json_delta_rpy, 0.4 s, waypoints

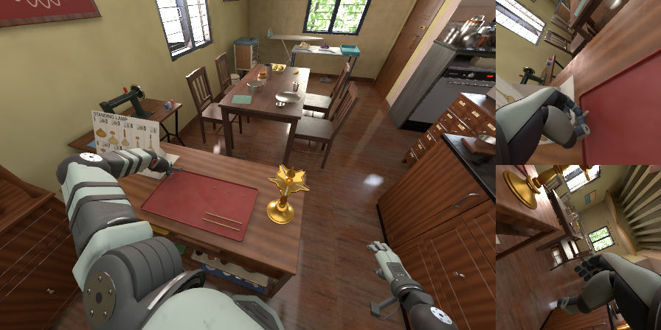R 467 -217 950, 43 -1 -90, 78 50 36, 52, tips 13 7 104, 18 71 105, 4 71 105, -11 72 102. L 380 692 887, -9 8 -99, -70 -71 1, 0, tips 14 -32 90, 16 -45 92, 6 -37 56, -8 -35 50. Base. Head 33 46. Camera 121 45 1547, 58 37 -72, 54 -84 0

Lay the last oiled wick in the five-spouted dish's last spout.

{"right": {"position": {"x": -0.1, "y": -0.1, "z": -0.1}, "thumb": {"thumb_x": 0.2, "thumb_y": 0.1, "thumb_z": -0.1}, "index": {"index_x": 0.0, "index_y": -0.1, "index_z": -0.6}, "ring": {"ring_x": -0.2, "ring_y": -0.5, "ring_z": -0.1}}, "left": {"position": {"x": 65.9, "y": -86.4, "z": 58.3}, "rotation": {"roll": -1.6, "pitch": -1.3, "yaw": -21.8}, "grip": 0.01, "thumb": {"thumb_x": 0.1, "thumb_y": -1.8, "thumb_z": -0.6}, "index": {"index_x": 0.1, "index_y": 2.1, "index_z": -1.3}, "middle": {"middle_x": 0.0, "middle_y": 0.0, "middle_z": 0.2}, "ring": {"ring_x": 0.0, "ring_y": 0.3, "ring_z": -0.6}}, "base": {"forward": -0.1, "left": 0.2, "turn_left": 0.0}}
